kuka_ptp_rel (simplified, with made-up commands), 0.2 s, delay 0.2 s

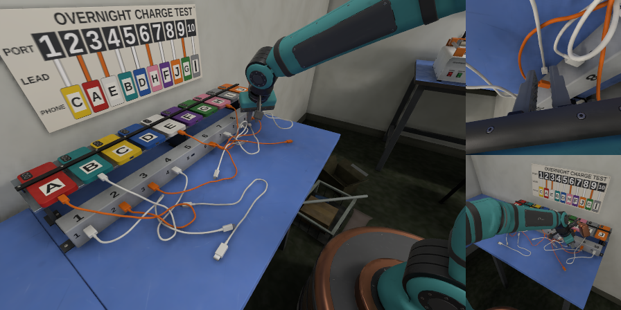R joints 41 -1 120 -25 42 53, 490 -454 62, 9 -45 -89, 98 20 0, 18. Camera 526 227 403, 5 -80 -59, -100 -4 -2

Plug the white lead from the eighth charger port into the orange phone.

; hold
